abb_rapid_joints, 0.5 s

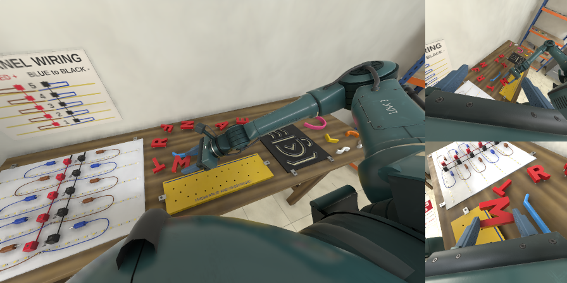R joints 97 47 -126 120 -134 11 35, 421 -49 89, 30 73 -62, 93 -38 0, 66. L joints 84 65 -29 86 -55 90 -24, 449 307 511, 38 -83 -40, -90 -43 5, 110. Torso joints 427. Base. Head -20 46. Camera 105 -29 506, 65 -24 -72, -35 -94 0
T_ROB_R: MoveAbsJ [97.0,47.2,-126.4,120.3,-133.8,10.6,35.4], vmax, fine, tool0;
T_ROB_R: g_MoveTo 66.1;
T_ROB_L: MoveAbsJ [83.7,64.7,-29.4,85.9,-55.0,89.6,-24.0], vmax, fine, tool0;
T_ROB_L: g_MoveTo 110.0;
Set_torso [427.2];
Set_base [0.0,0.0,0.0];
Set_head [-20.4,45.7];

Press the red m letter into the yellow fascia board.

T_ROB_R: MoveAbsJ [111.4,32.1,-146.9,117.6,-135.4,-12.2,35.1], vmax, fine, tool0;
T_ROB_R: g_MoveTo 56.2;
T_ROB_L: MoveAbsJ [84.1,64.4,-29.5,85.7,-55.2,89.8,-23.7], vmax, fine, tool0;
Set_torso [425.4];
Set_base [-0.1,0.0,0.0];
